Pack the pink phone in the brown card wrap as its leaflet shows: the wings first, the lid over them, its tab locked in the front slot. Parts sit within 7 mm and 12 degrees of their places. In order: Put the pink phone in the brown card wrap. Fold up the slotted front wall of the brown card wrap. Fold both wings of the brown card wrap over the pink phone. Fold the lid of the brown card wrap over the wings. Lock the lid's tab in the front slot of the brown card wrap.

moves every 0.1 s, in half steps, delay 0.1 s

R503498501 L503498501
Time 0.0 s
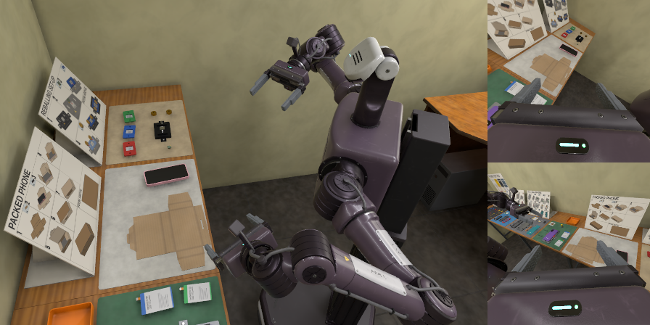C542 R524643478438540432428505569110e580659583 L501674383460550577578475557110e600670339

R503494501 L503492501
R503480501e500482500 L503478501e498480501
R504464503e503466501 L503464501e500464500
R504454503e499458498 L504454503e497460499
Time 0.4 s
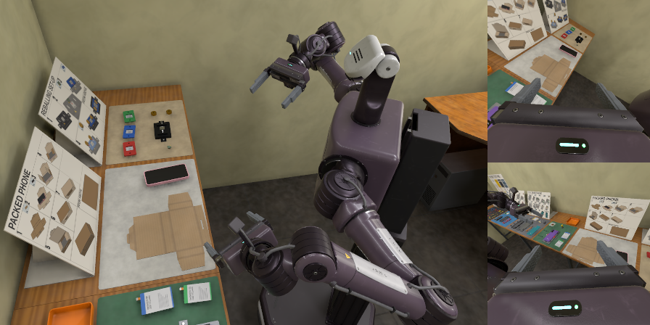C542 R524640478438540432428505569110e580657583 L501670383460550577578474557110e600669339

R504454503e496460497 L504454503e496462497
R503462501e497464499 L503462501e497464499
R503474501e504470503 L503472501e501466502
R503486501e506482504 L503484501e503476501
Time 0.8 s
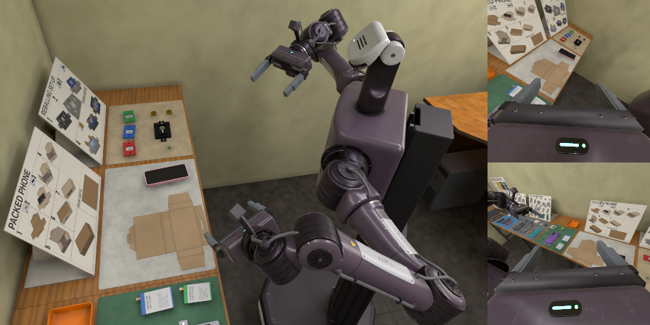C542 R524631478438540432428505569110e579648583 L501662383460550577578475557110e600660339

hold
hold
hold
hold
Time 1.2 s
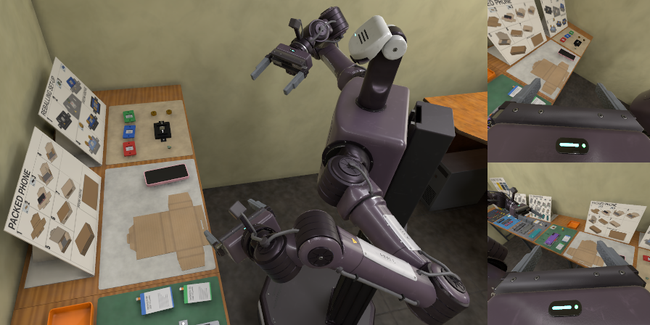C542 R524630478438540432428505569110e580646583 L501661383460550577578475557110e600657339

hold
B502499506
B505498517
B510496531
B514495543
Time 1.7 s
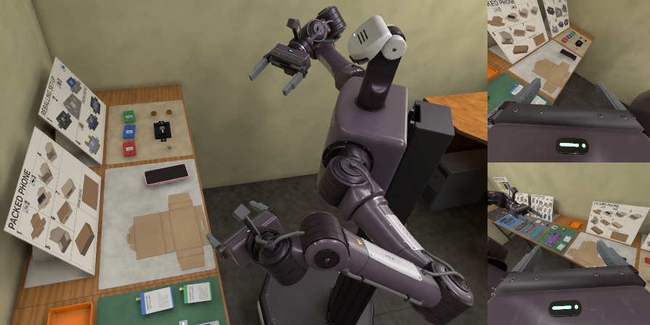C542 R523630476441540430425505566110e576646583 L503661381458550576576475560110e602657340

B517494553
B520493561
B522492568
B523492572
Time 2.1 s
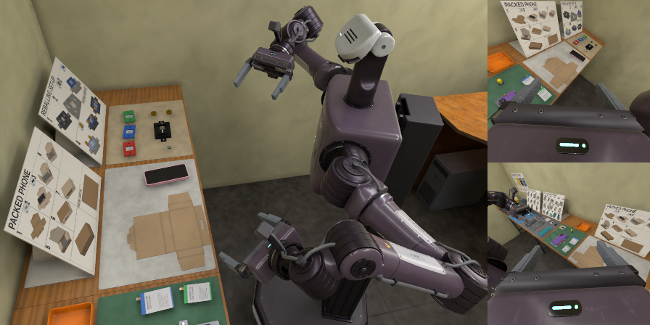C542 R513630467454540421415505553110e550646582 L510661370445550567565475572110e613657346

B524492574
B524492573
B523492570
B521493564
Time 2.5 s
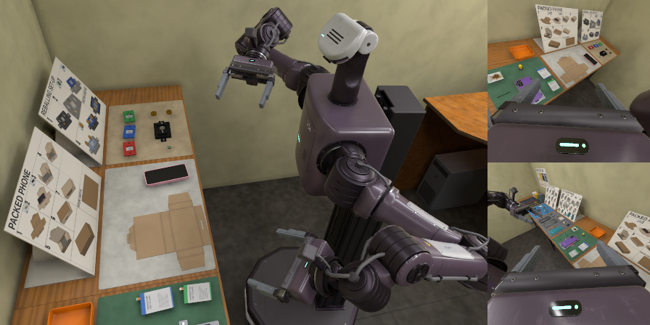C542 R503630453473540413405505532110e514646573 L522661358432550553547475584110e629657358

B518493557
R505498502 B515494548
B511496537
B507497524
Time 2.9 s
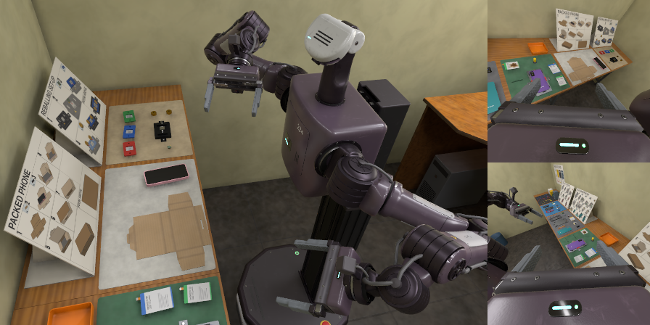C542 R498630441487540409401505516110e487646561 L532661351424550541532475591110e639657369

B503499510
hold
hold
hold
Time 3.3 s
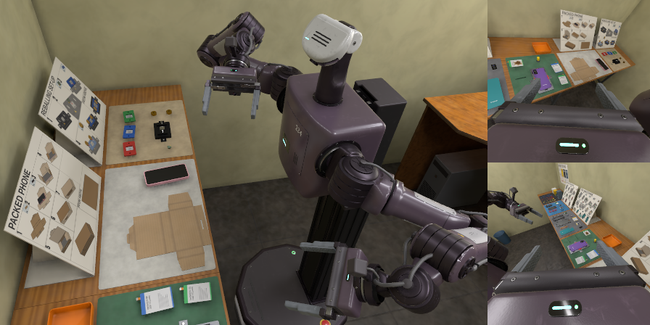C542 R498630439490540409401505513110e481645557 L535661349422550539530475592110e641657372

hold
R476540528508508494500 L476526519499502494500
R454580550513514487500 L453554535497504490500
R448588557515518486500 L447558542496504488500
